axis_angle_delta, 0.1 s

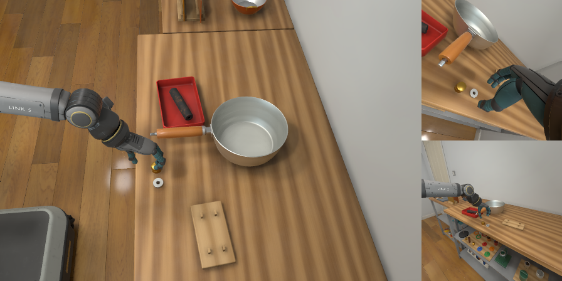R 657 -94 98, -1 0 -100, 96 -26 -1, 42, tips 13 12 105, 20 66 105, 6 67 105. Base. Camera 731 -594 868, 9 58 -81, 99 -11 4

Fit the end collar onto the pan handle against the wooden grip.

position: 2.1 -1.0 -4.2; rotation: 0.01 -0.08 1.00 5.4; gripper: 4.2; thumb: 0.0 0.0 0.0; index: 0.0 -0.1 0.0; middle: 0.0 0.0 0.0
